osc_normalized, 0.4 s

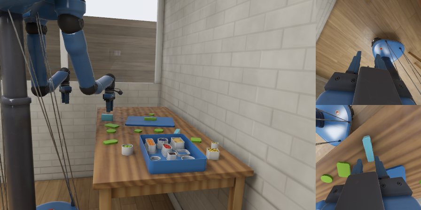R 491 55 83, 1 0 -100, 84 54 0, 38. L 329 400 107, 0 0 -100, 0 -100 0, 42. Base. Camera -476 -1315 434, 72 67 -18, 69 -73 4

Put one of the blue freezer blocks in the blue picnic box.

[0.000, 0.000, 0.000, 0.000, 0.000, 0.000, 0.19, 0.000, 0.000, 0.000, 0.000, 0.000, 0.000, 0.10, -0.025, 0.018, 0.060]
